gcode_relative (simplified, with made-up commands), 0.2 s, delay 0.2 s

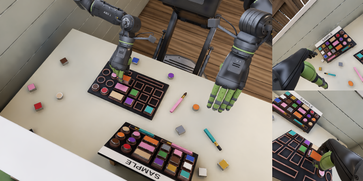R 482 -98 69, 14 8 -99, 99 2 14, 14, tips 15 27 124, 15 67 125, 6 45 63, -10 41 57, -22 41 51. L 529 262 293, 0 0 -100, -100 0 0, 96, tips 15 12 123, 21 -106 124, 4 -106 125, -13 -107 122, -28 -104 102. Base. Camera 1008 226 965, -47 -24 -85, -45 89 0

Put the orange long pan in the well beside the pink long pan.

T1 G91 G1 X-0.7 Y-0.4 Z-4.0 A0.0 B0.0 C0.0 S0.0
